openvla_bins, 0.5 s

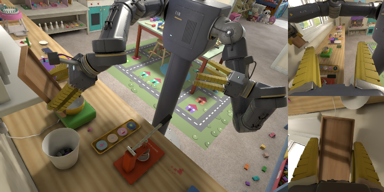R -286 -12 553, -82 45 35, 25 83 -49, 95. L 217 -97 666, -81 -42 40, 58 -46 68, 110. Camera 1542, 15 -75 -65

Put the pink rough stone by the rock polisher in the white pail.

157 102 153 182 147 64 195 128 128 128 128 128 128 255
